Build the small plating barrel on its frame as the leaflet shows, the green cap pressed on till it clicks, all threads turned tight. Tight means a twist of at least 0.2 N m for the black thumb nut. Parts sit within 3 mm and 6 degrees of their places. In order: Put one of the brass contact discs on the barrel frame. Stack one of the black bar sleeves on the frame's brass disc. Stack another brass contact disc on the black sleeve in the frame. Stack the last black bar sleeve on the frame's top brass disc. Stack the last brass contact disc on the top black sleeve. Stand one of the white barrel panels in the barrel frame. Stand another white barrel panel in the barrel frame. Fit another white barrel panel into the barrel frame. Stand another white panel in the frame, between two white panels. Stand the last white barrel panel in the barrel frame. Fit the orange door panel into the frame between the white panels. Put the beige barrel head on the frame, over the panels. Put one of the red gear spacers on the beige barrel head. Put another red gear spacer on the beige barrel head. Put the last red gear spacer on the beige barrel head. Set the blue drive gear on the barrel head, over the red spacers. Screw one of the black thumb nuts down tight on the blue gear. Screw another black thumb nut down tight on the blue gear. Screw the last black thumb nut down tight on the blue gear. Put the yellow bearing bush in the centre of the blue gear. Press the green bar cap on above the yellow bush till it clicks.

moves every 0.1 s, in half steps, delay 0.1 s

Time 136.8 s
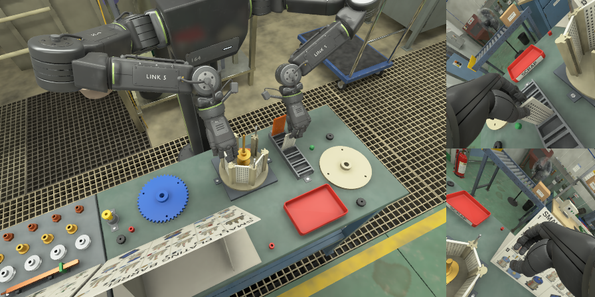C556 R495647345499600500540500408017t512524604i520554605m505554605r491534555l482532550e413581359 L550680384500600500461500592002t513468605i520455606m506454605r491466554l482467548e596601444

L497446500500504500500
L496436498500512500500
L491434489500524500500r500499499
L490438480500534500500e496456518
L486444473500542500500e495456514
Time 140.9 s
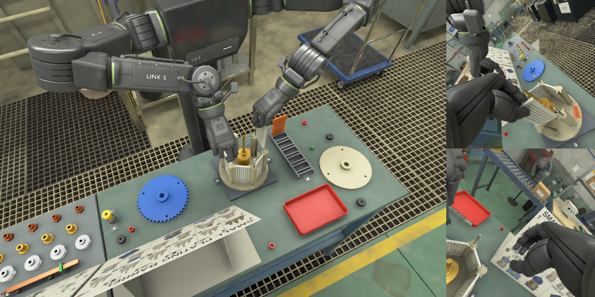C556 R495647345500600500540500408017t512524604i520554605m505554605r491534555l482532550e414580359 L521647370495600497589505546001t513468605i520455606m505454605r492465551l482467547e591594436

L500512503
L500512503
hold
hold
hold
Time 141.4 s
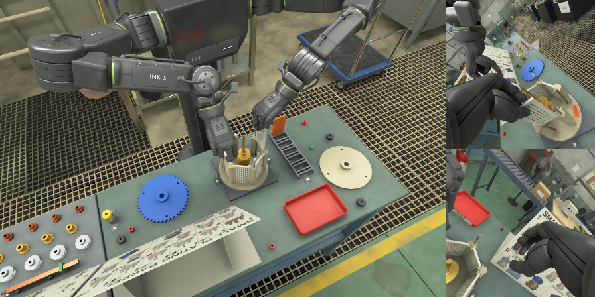C556 R495647345500600500540500408017t512524604i520554605m505554605r491534555l482532550e414580359 L521650370495600497589505546001t513468605i520455606m505454605r492465551l482467547e591595436

hold
L500510503
L500522503
L500538503
L500548503
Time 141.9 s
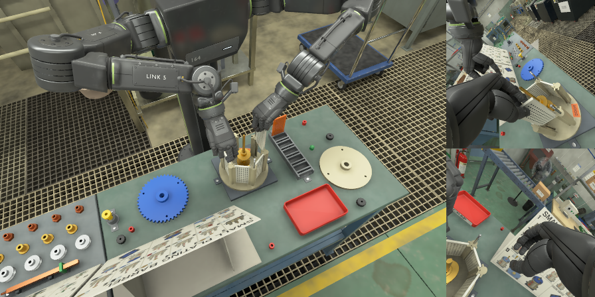C556 R495647345500600500540500408017t512524604i520554605m505554605r491534555l482532550e414580359 L521653370495600497589505546001t513468605i520455606m505454605r492465551l482467547e591596436

L500562503
L500572503e497530487
L498582501
L500584503
L500574503
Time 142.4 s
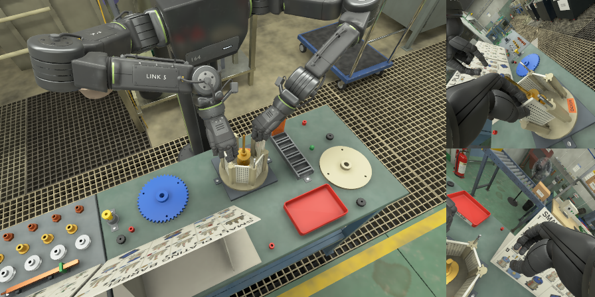C556 R495647345500600500540500408017t512524604i520554605m505554605r491534555l482532550e414580359 L521665370495600498589505546001t513468605i520455606m505454605r492465551l482467547e591601434

L498556504
L498538504
L500524503
L500514503
Lt501495499i499503499m500502499
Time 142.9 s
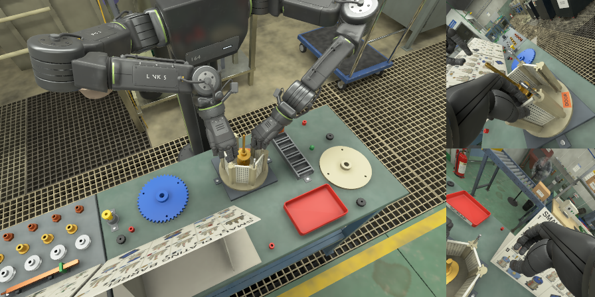C556 R495647345500600500540500408017t512524604i520554605m505554605r491534555l482532550e414580359 L521675370495600498589505546001t513468605i520455606m505454605r492465551l482467547e591607432

L498502501t500498500i500501500m500501500
L498502501t500501500i500499500m500499500
Li500499500m500498500
Lt500502500i500498500m500498500
Lt500502500i500497500m500497500
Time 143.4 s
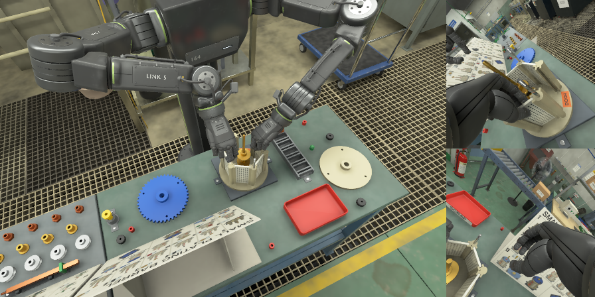C556 R495647345500600500540500408017t512524604i520554605m505554605r491534555l482532550e414580359 L521676370495600497589505546004t512470605i520454606m505452606r492465551l482467547e590607432

Lt500505500i500493500m500495500r500500501l500500501
Lt500503499i500494499m500497499r500500502
Li500496499
Lr500500502l500500501
Ll500500501
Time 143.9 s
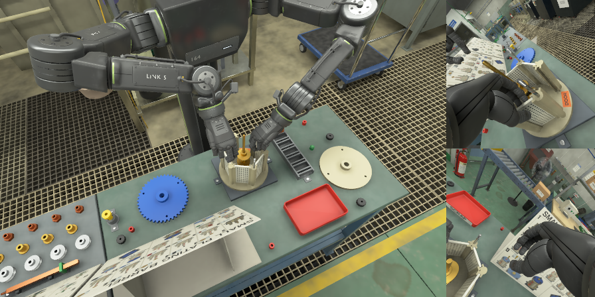C556 R495647345500600500540500408017t512524604i520554605m505554605r491534555l482532550e414580359 L521676370495600497589505546013t512474604i520447605m505448605r492465553l482467548e590607432

Re497510502 L500496503i499501500l500500501
L500482503r500501501l500500501
L500466503t500503500i500497500m500496500l500500501
L507446502t500509500i500491500m500490500
R501498504 L517440502502498499500t500514500i500486500m500486500l501500501
R509494515 L540446499t500513500i500487500m500487500
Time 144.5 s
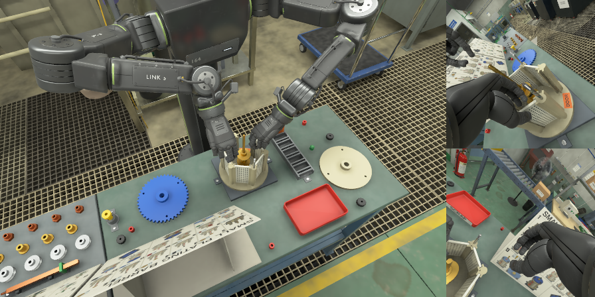C556 R495647345500600500540500408017t512524604i520554605m505554605r491534555l482532550e413581360 L521672370495600497589505546020t512477604i520444605m505444605r492466555l482467549e591607433

R523490533 L566462497502496499500e520492535
R544488557e556476497 L595484495e526506543
R563490578e588454506 L618504492500496497500
R577498597e620436518 L631520493500496497500
R587508610e642436530 L636530493500494497500
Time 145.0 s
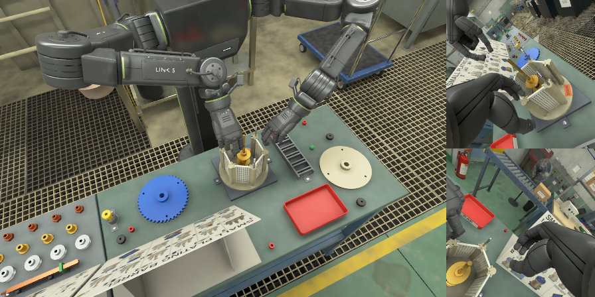C556 R501645352500600500540500408017t512524604i520554605m505554605r491534555l482532550e420578359 L534666369496600498588504547045t512489604i520432605m505431605r492466555l483467550e595605441

R592520616e655442540 L636538493500494497500
R590532617e659460549 L635542492500494497500
R589542616e656484549 L634544490502494496500
R587550612502500499500e651506548 L634546490502494496500
R586556611e642544534 L632546491502494496500
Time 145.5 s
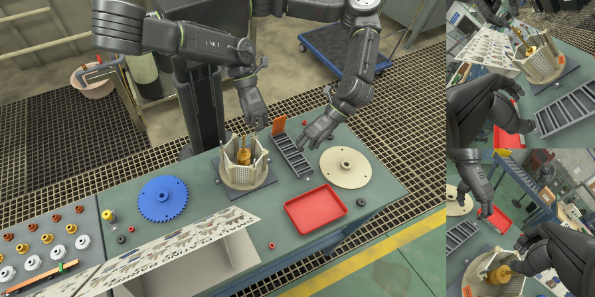C556 R519649373499600499540500408017t512524604i520554605m505554605r491534555l482532550e450567367 L561673367497600498586503551046t512490604i520432605m505431605r492466555l483467550e598612448

R581564609e630584518 L631546490
R577566603e616610509 L625544492500494497500
R569568593e603604519 L614538490
R557560577e586578530 L594530494502496496500
R544550560 L572520495
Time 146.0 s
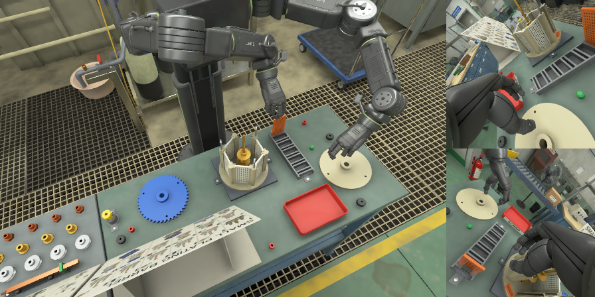C556 R537663395499600500540500408017t512524604i520554605m505554605r491534555l482532550e479584374 L589682365498600499584502554046t512490604i520432605m505431605r492466555l483467550e597619445

R525530539 L544510499
L520504500500498497500
hold
hold
R497500500 L497498500
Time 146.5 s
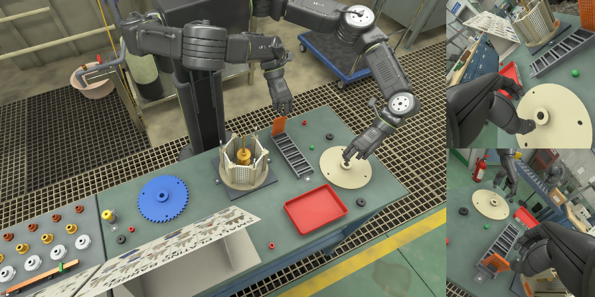C556 R541668402499600500540500408017t512524604i520554605m505554605r491534555l482532550e484588377 L597685365499600500584501555046t512490604i520432605m505431605r492466555l483467550e596620442

hold
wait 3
R494498499 L494496499
hold
hold
hold
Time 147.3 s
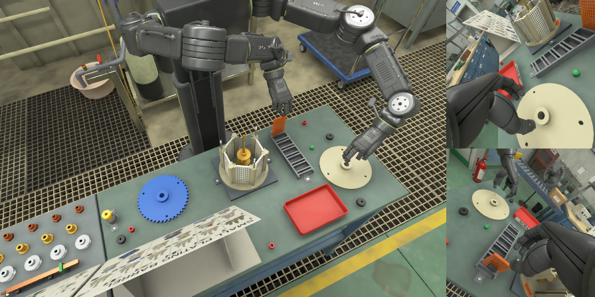C556 R541668401500600500540500408017t512524604i520554605m505554605r491534555l482532550e484588377 L597685364500600500584500555046t512490604i520432605m505431605r492466555l483467550e595620442

hold
R500524503 L497498502
R504546505499502498500
R504558505
R501554504e516548501
R500542503
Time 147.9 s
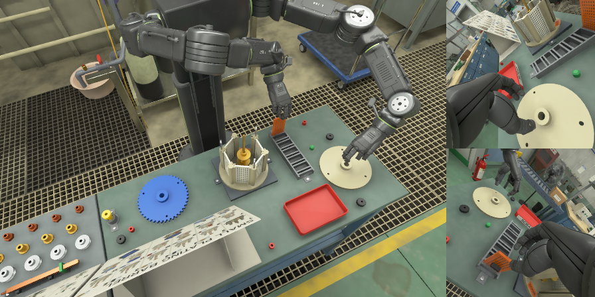C556 R542674402500600500539500408017t512524604i520554605m505554605r491534555l482532550e486591377 L597685364500600500584500555046t512490604i520432605m505431605r492466555l483467550e595620442

R497530502t500502500i500498500m500497500
R497518502t500504500i500496500m500495500
R497510502t500504500m500495500
Rt500504500i500496500m500495500
Rt500504500i500496500m500495500
